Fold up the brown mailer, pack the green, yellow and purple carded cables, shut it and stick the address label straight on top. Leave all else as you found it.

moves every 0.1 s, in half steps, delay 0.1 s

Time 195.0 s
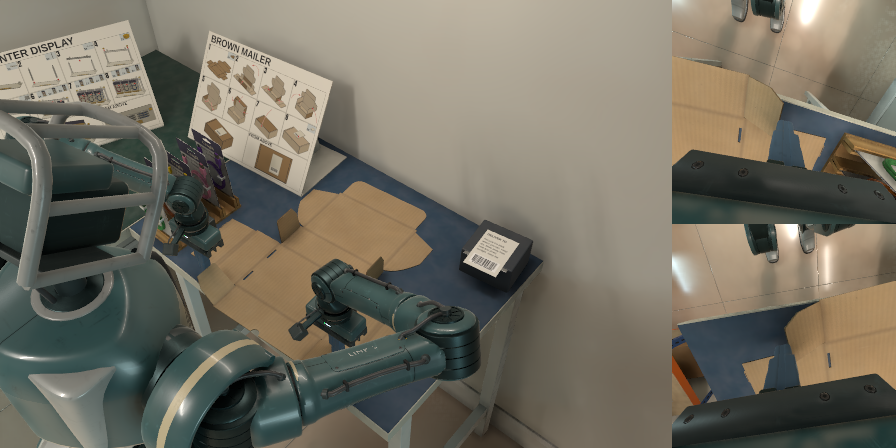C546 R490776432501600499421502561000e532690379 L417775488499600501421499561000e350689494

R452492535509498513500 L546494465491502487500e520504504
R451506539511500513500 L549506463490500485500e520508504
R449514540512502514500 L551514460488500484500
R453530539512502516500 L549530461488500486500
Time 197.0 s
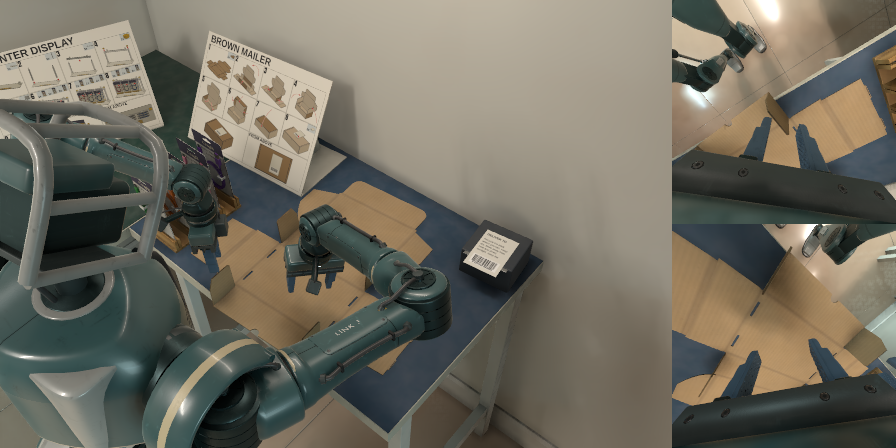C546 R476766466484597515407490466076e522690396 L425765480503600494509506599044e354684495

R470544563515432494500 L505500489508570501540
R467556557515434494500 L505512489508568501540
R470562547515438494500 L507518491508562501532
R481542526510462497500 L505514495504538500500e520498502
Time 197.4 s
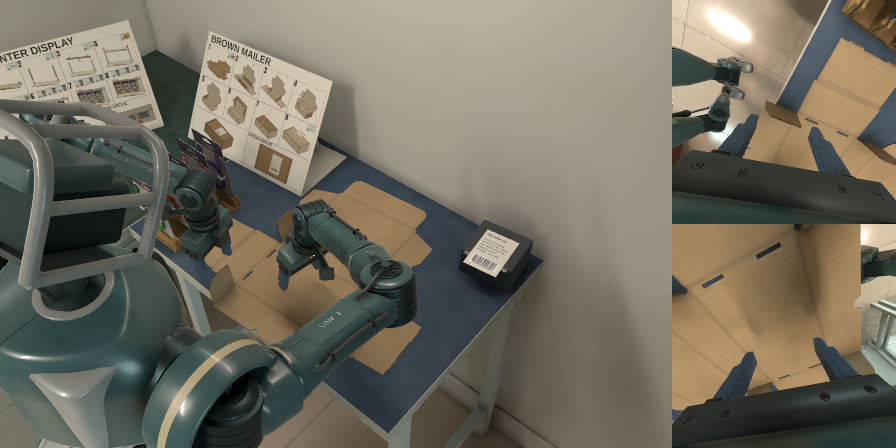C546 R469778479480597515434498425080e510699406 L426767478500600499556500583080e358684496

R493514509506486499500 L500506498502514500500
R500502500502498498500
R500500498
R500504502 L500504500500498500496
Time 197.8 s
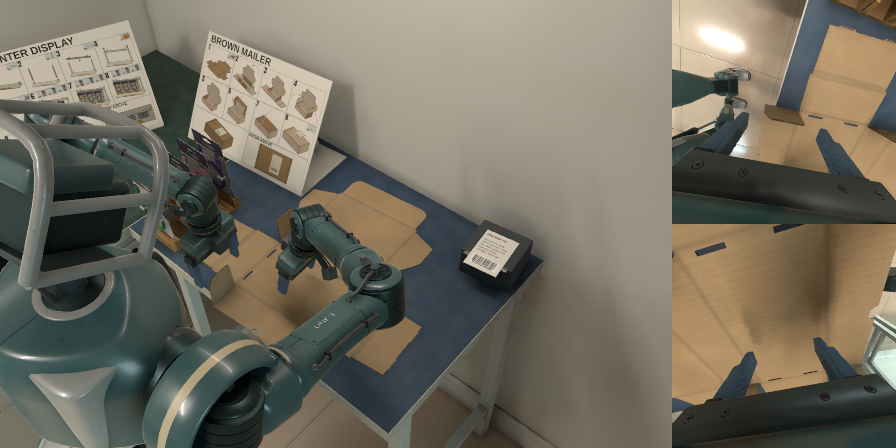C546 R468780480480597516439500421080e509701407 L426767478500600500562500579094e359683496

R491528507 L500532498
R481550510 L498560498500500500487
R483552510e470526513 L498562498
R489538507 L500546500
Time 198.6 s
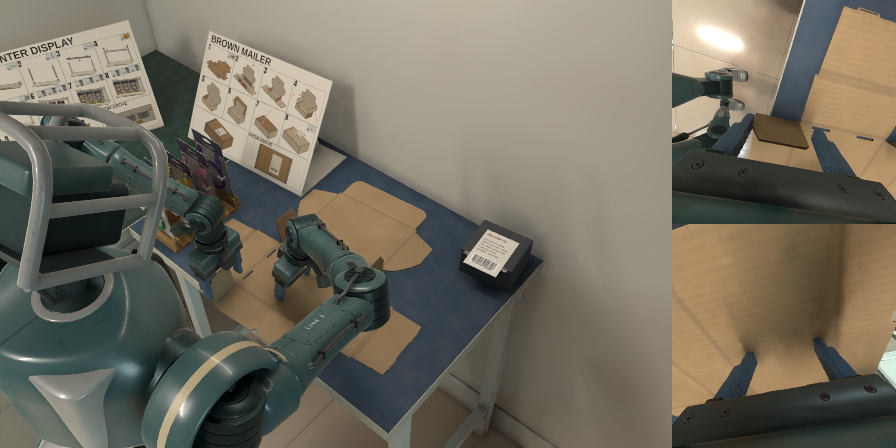C546 R466788482480597516439501421079e503706409 L427781479500600500561500579081e363690496

L514474520
L519468526
L526466533
L532468540e518478502
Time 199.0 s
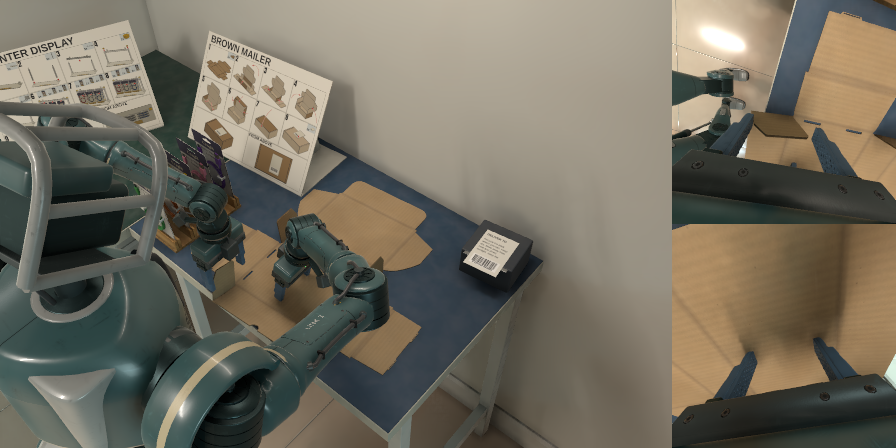C546 R466788482480597516439501421079e503706410 L429775481499600499562501579082e364688496

L535474544
L539480549
L538490551
L538498551
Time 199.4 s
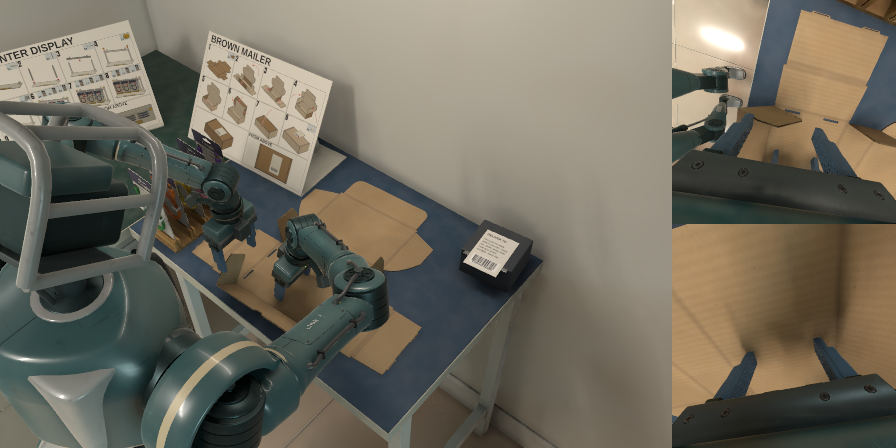C546 R466788482480597516439501421079e503706410 L437769491499600499561501579081e369685497

L533504544
L528508536
L523510531
R498512500 L517512524500500498500
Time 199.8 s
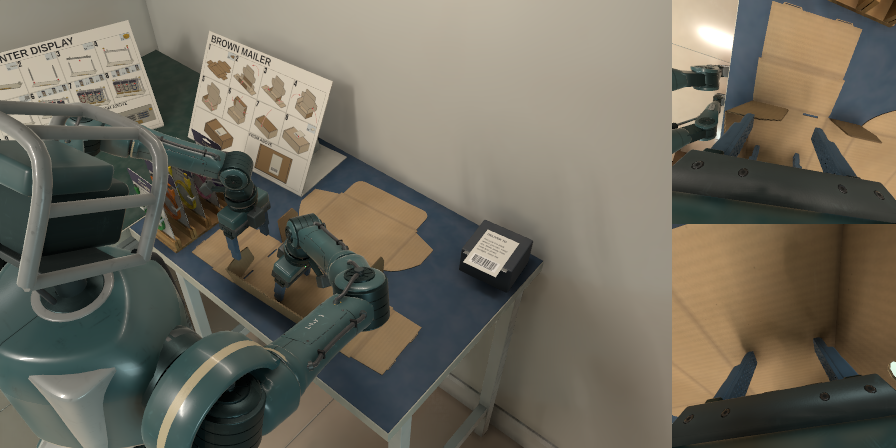C546 R466788482480597516439501421079e503706410 L442770497499600500561501579081e373686497

R505480495 L510508515
R510442487500500502487
R505408478
R488402468500498500481e540438483
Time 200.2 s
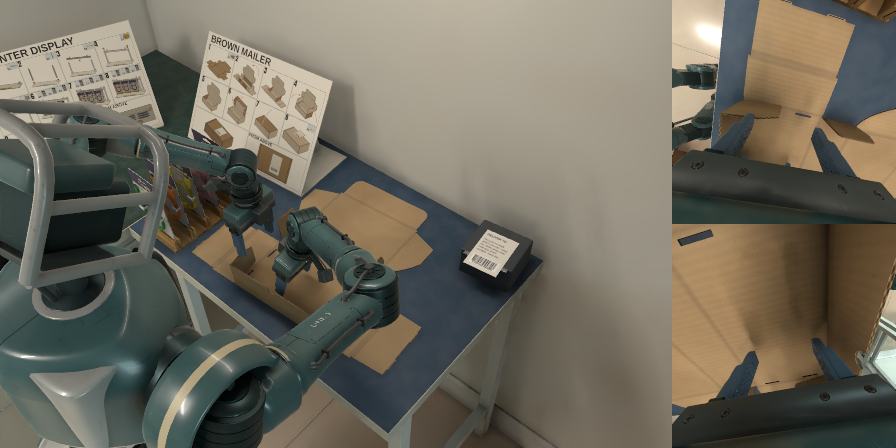C546 R467780480480597516439500421070e507702408 L444771500500600499561501579080e375687496

R459430453e527444489
R439468440498500500486
R442510449
R457538471498500502481
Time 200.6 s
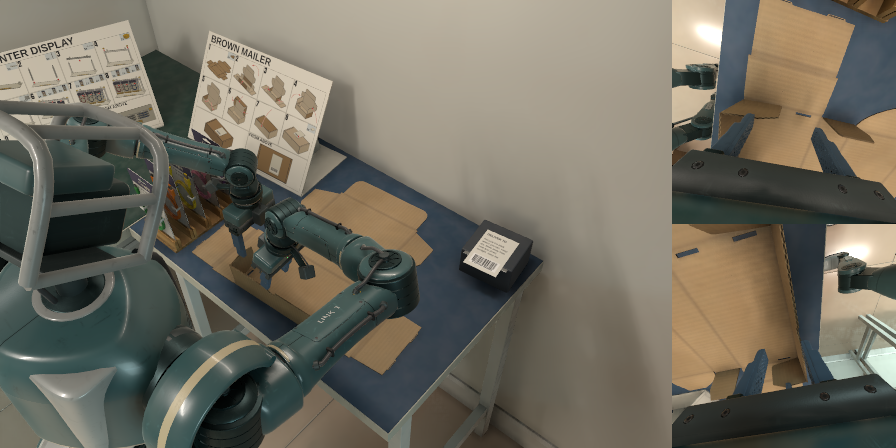C546 R457768470480597516439501421044e513692405 L444770500500600499561501579080e375687496

R473556491
R487560507500500500475
R492548513
R497532512500500500481
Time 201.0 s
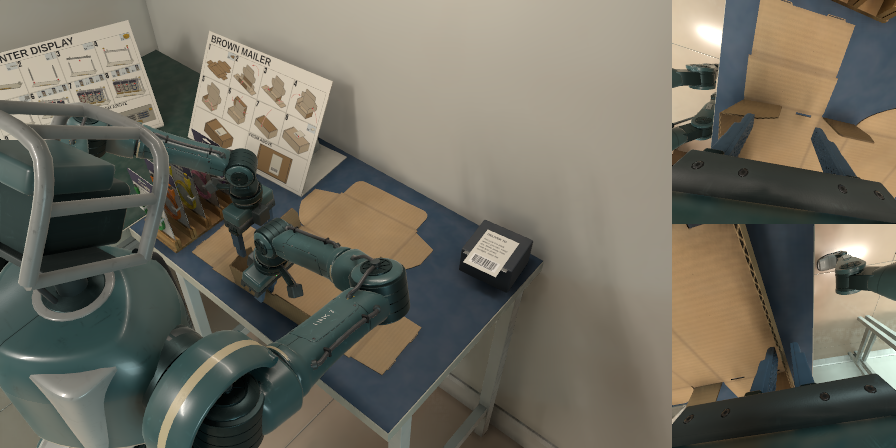C546 R452779468480597516439500421015e510698407 L444770500500600499561501579080e375687496

R499518506
R498514502
hold
L504498504500500500507
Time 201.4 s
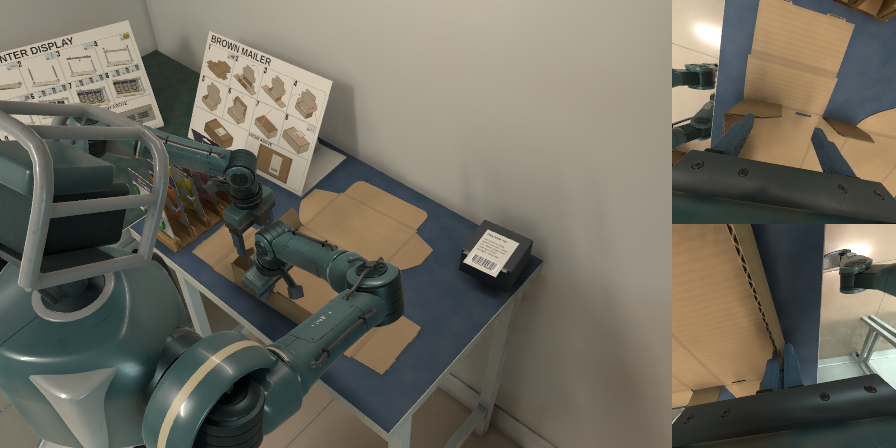C546 R452781470480597517439501421003e508700408 L444771500500600500561500579080e375687496

L517484524e514488500
Re496502502 L533470546500500500505e530486498
L545478562e547496493
Re496506502 L552496571500500500504e562512487
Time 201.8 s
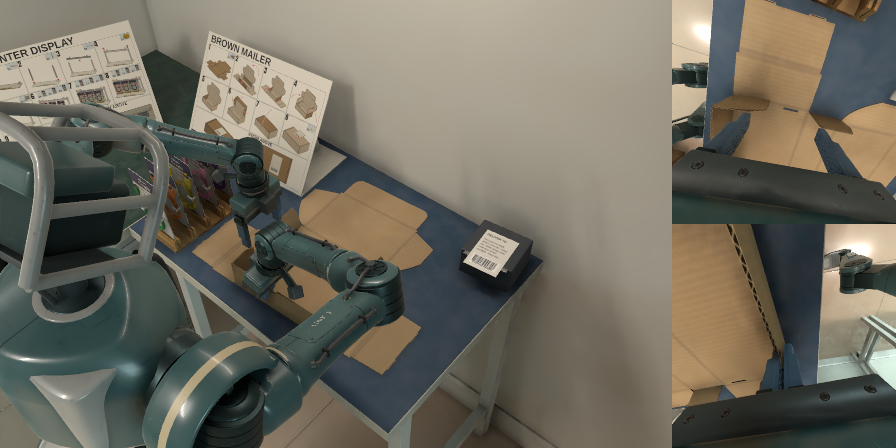C546 R452781470480597517439501421003e508699408 L451766508500600500561500579090e381685496

L554508573e572520484
L552506571
L533502544
L510504515
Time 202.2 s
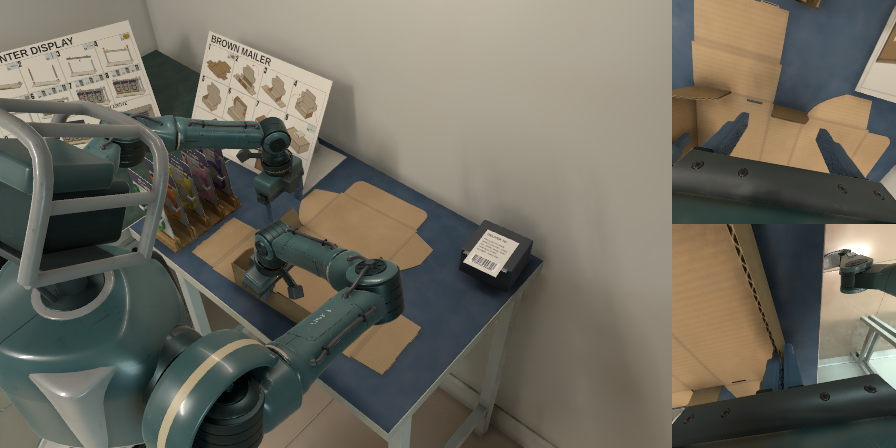C546 R452781470480597516439501421003e508699408 L460767521500600500561500579094e394689493

hold
hold
hold
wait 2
L500502504
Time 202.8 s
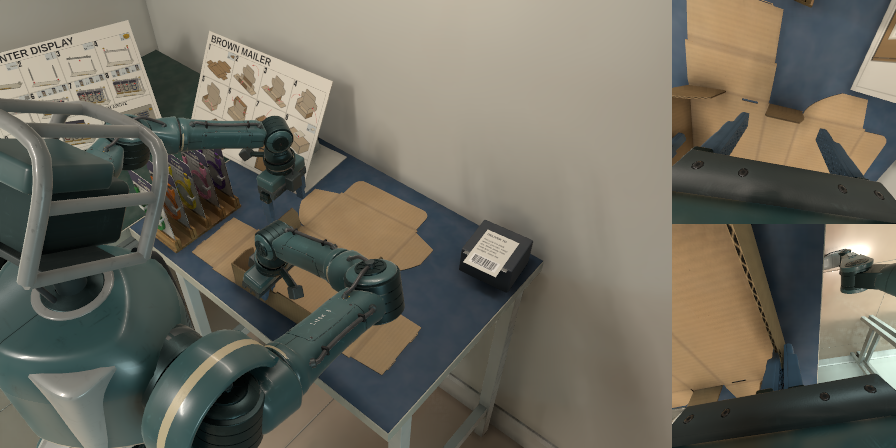C546 R452781470480597517439501421003e508699408 L461767522500600500561500579094e396690492

hold
hold
hold
R498514500498500502500 L501536506498500500496
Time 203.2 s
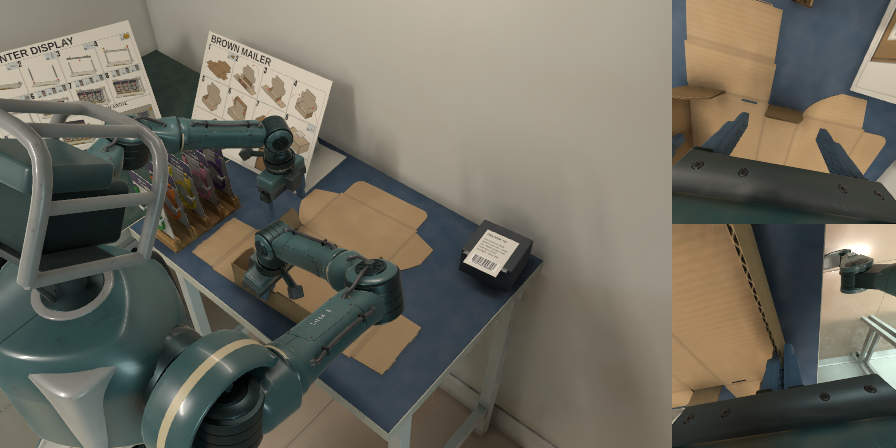C546 R452781470480597517439501421003e508699408 L461767522500600500561500579094e396690492

R498514500498502502500 L503568510498502500486
L501568506500502500500
L500548502
L495528495
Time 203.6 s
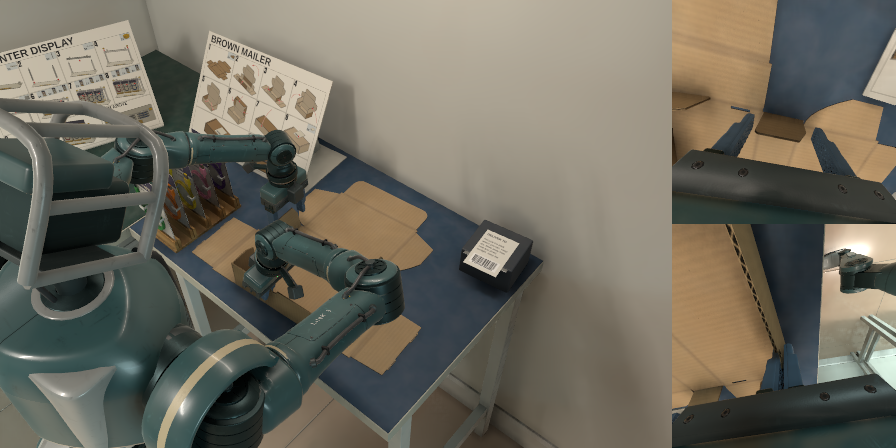C546 R452781470480597516438501421003e508699408 L461778523500600500562500578080e399697490

L489512487
L489496489
L491486491
L488478486
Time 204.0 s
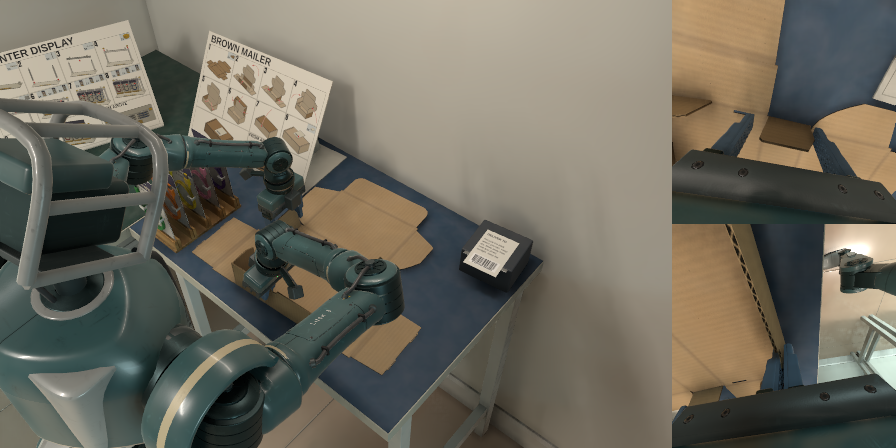C546 R452781470480597516438501421003e508699408 L459780521500600500562500578081e397698490

L484470480e468466514
L477468471
L472472464
L469480458
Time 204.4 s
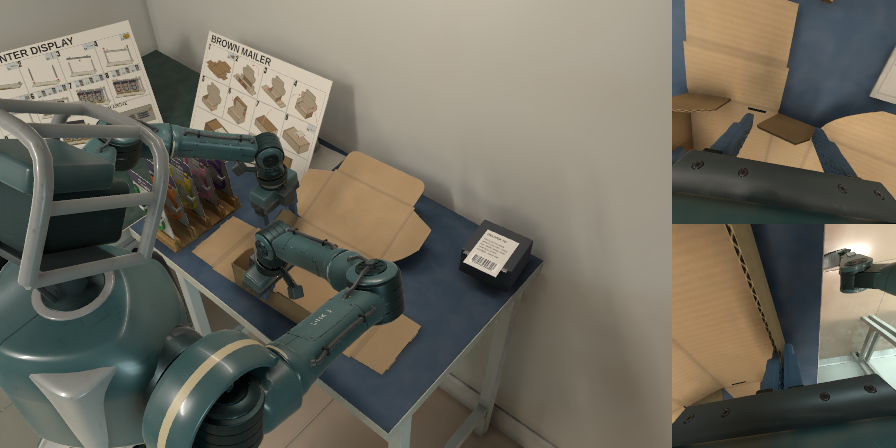C546 R452781470480597516438500421003e508700408 L456773517501600501562498579082e390691494

L467484456
L465490456
L465496456
L468504460
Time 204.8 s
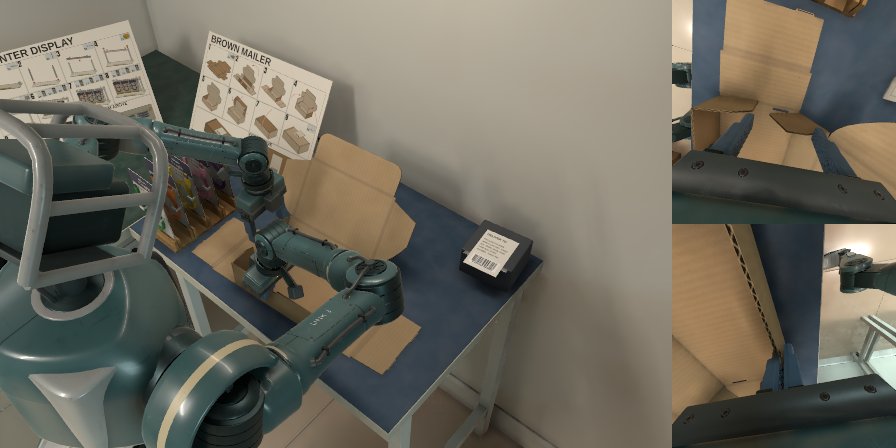C546 R452781470480597516438501421003e508700408 L449769508501600501562499579081e381687496

L472510464
L477512473e484498502
L482514478e490496501
L491514489
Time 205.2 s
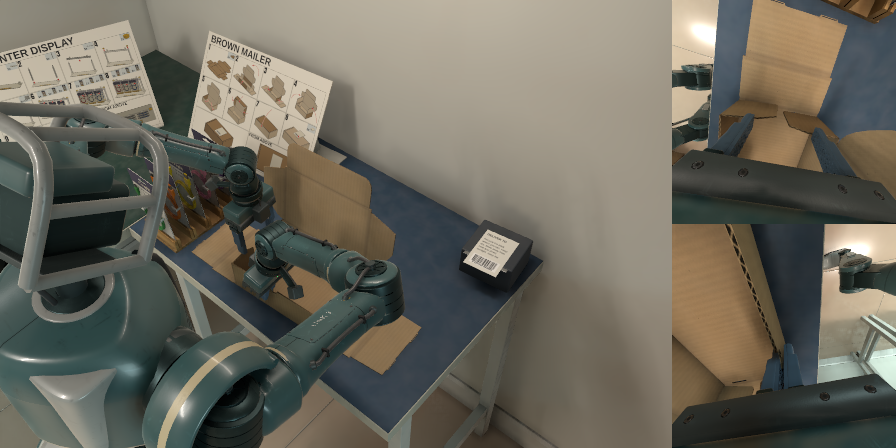C546 R452781470480597516438501421003e508700408 L444770501501600501562499579081e375686497

L496516498498500502489
L498520500
R498516500498500502510 L498524500
R498516498500502500508
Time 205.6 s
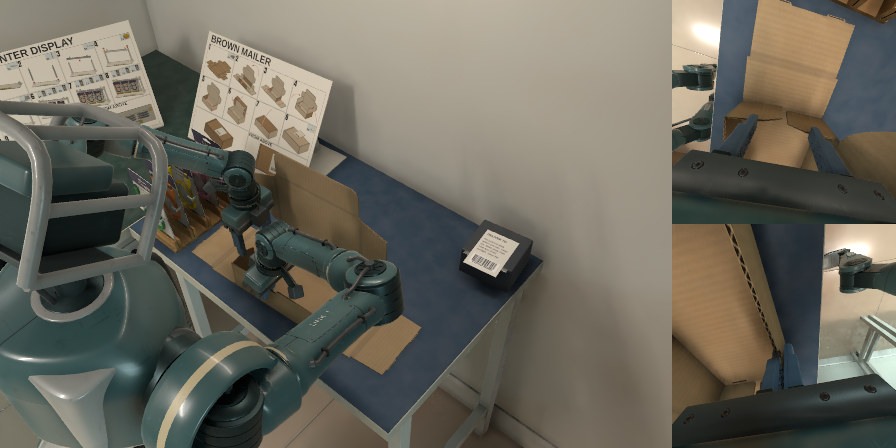C546 R452781470480597516438500421003e508700408 L444771500501600500562499579070e375686496

hold
R502500502500500500500
R504492500500500500517 L500520502500500502492
R513452493500502500500
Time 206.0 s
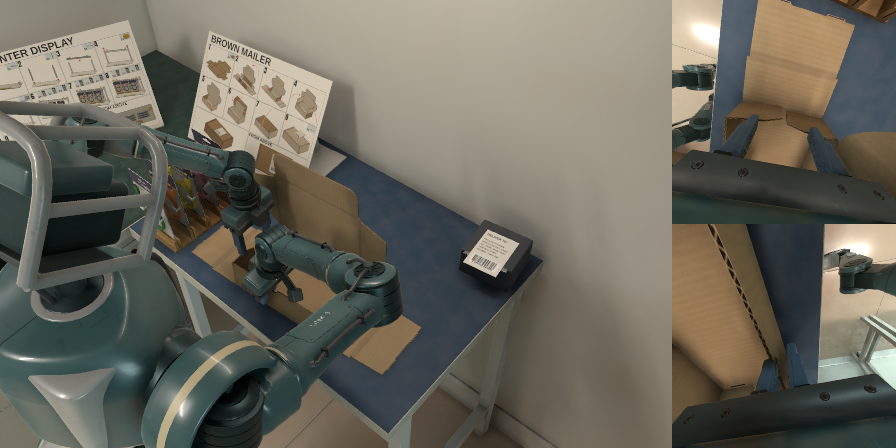C546 R452783470480597516438500421012e508701408 L444771500501600500562499579069e375687496

R528414485498506500517
R547414477496516500500
R562438471494528501505e549450459
R579470465492540501500
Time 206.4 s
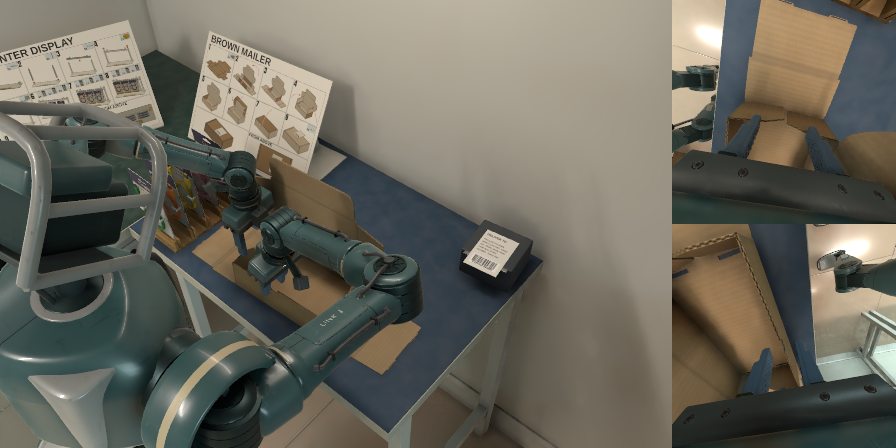C546 R459767465482597517431500427037e515692403 L443772500499600499562501579063e375687496

R593494461488550499506
R604508456486556498500
R606514454488560499506
R606516454488562499500e538492434
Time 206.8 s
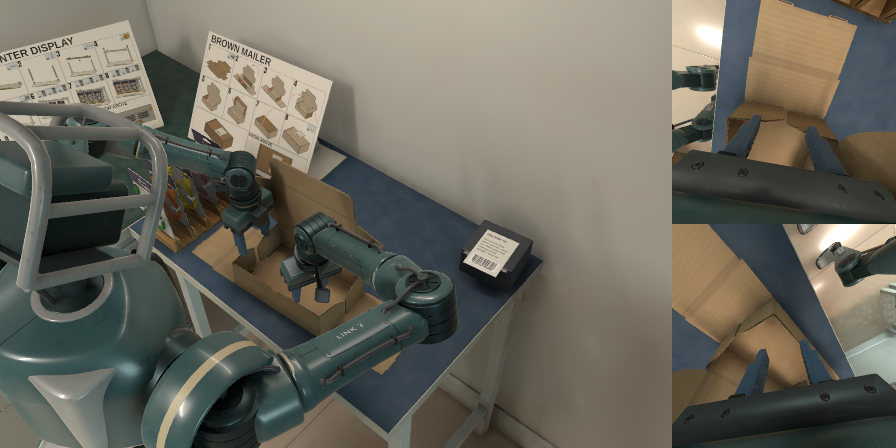C546 R483765454490598515406496465050e528687387 L443772500499600499562501579063e375687496

R606516454488560501506e532492437
R606516456488560499500e527494439
R606516454486560498500e523496442
R606514454488560499500e519498446
